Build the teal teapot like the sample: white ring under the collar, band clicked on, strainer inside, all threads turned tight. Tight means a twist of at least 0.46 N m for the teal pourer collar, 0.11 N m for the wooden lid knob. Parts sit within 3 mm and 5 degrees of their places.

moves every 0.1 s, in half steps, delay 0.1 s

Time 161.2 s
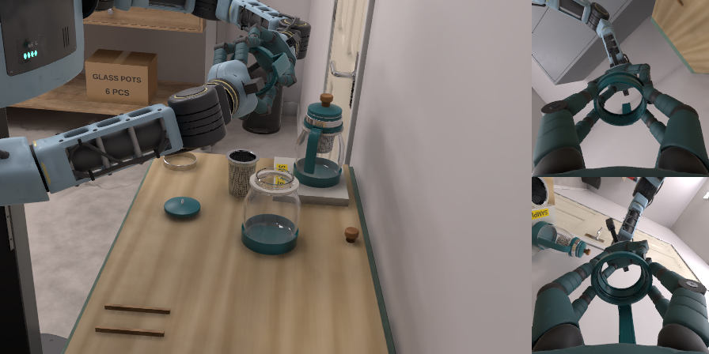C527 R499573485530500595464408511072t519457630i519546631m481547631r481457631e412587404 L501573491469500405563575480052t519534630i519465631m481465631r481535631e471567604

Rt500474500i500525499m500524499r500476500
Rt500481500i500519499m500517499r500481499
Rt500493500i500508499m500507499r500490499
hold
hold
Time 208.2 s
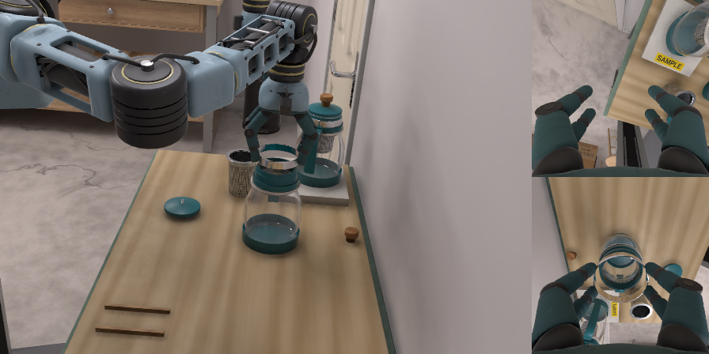C527 R513608484500600500400500499062t519462631i519540631m481541631r481460631e467566424 L499601577500600500532500405073t519544631i519456631m481456631r481544631e432540616

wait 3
R498498502
hold
hold
R498502502
R498506502
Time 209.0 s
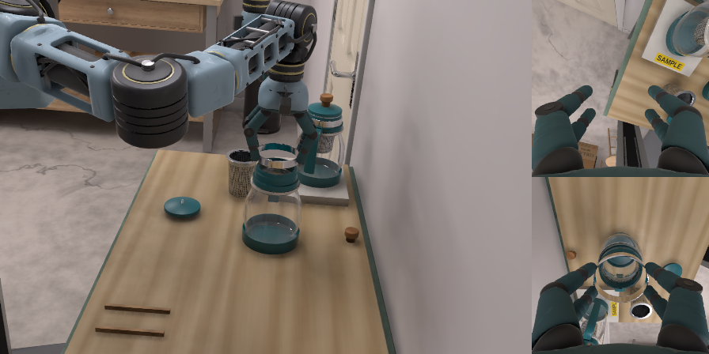C527 R513608485500600500400500499062t519462631i519540631m481541631r481460631e468566424 L499601577500600500532500405073t519544631i519456631m481456631r481544631e432540616

R498510500
R498512500
R498514500
R498514500
R498514500
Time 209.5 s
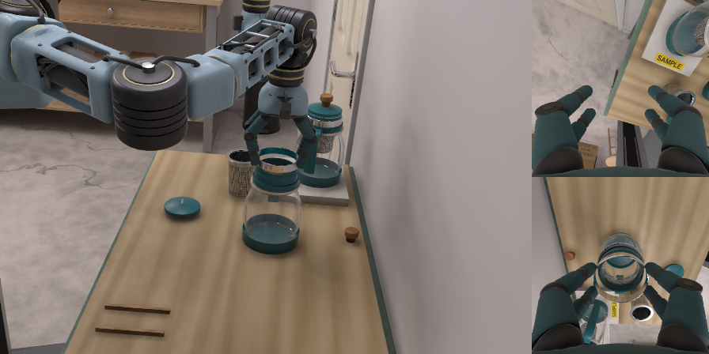C527 R513611485500600500400500499062t519462631i519540631m481541631r481460631e467567424 L499601577500600500532500405073t519544631i519456631m481456631r481544631e432540616

R498514500
R498514502
R498512502
R496512501
R496514501
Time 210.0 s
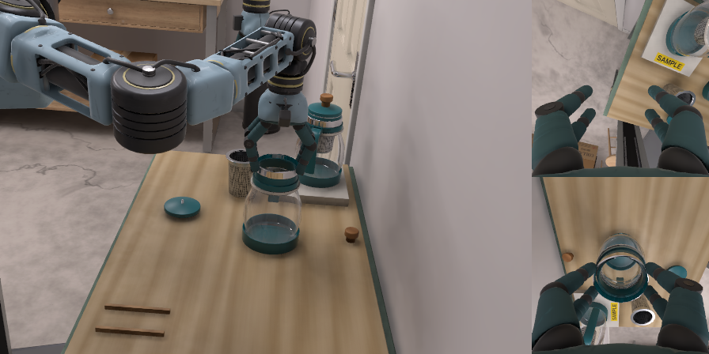C527 R513613485500600500400500499062t519462631i519540631m481541631r481460631e467568424 L499601577500600500532500405073t519544631i519456631m481456631r481544631e432540616

R498514500e500500500
R498514502e500500500
R498494502e502500502
hold
hold
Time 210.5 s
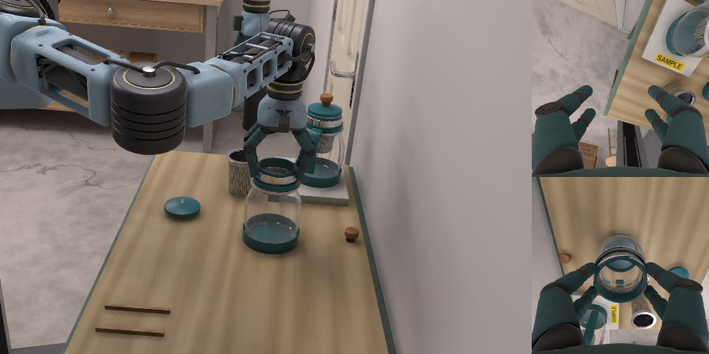C527 R513614485500600500400500499062t519462631i519540631m481541631r481460631e467568423 L499601577500600500532500405073t519544631i519456631m481456631r481544631e432540616

hold
R498498500
hold
Rt499517497i501473495m501472495r501526496
Rt500531492i501454484m501453484r501545485
R498502502t500540485i500442471m500441471r500557472
R498504502t500536488i500446476m500445476r501552478
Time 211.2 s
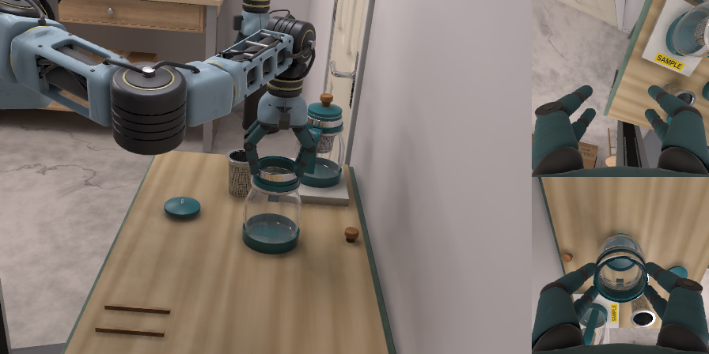C527 R513614484500600500400500499060t519463630i519539631m481540631r481462631e467568424 L499601577500600500532500405073t519544631i519456631m481456631r481544631e432540616

R498508502t499534490i501448479m501448479r501550480
R496510499t499531492i501451482m501451482r501546483
R496512499t499529493i501454484m501454484r501544485
R498512500t499528493i501456485m501455485r501542486
R498512502i501456486m501456486r501541487
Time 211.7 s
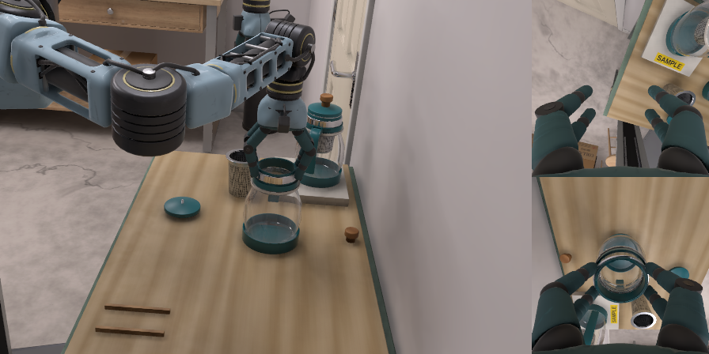C527 R513616485500600500400500499060t520463630i519539631m481540631r481462631e467569423 L499601577500600500532500405073t519544631i519456631m481456631r481544631e432540616

R498516502t499527494i501457486m501456486r501541487
R498518500i501457486m501457486r501541487
R498518500i501456486m501456486r501541488
Ri500457486r500541487
hold
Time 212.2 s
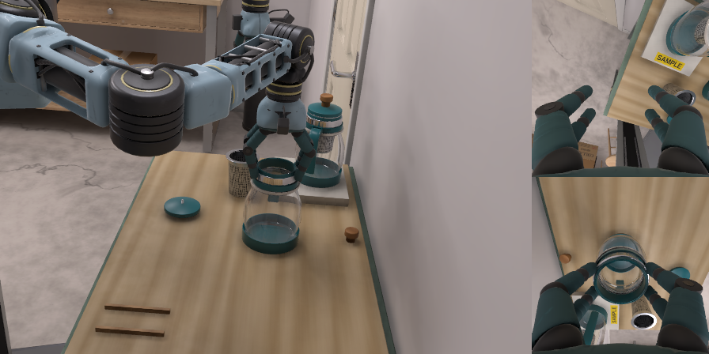C527 R513616485500600500400500499060t520463630i519539631m481540631r481462631e467569424 L498601577500600500532500405073t519544631i519456631m481456631r481544631e432540616

hold
R498508500t499518497i500470494m500470494r500528494
R498500500t500504500i500493500m500493500r500507500
R498498500t500499500i500502500m500502500r500499500
Rt500497500i500503500m500503500r500497500
Rt500493500i500506500m500506500r500494500
Rt499491500i500506500m500506500r500493500
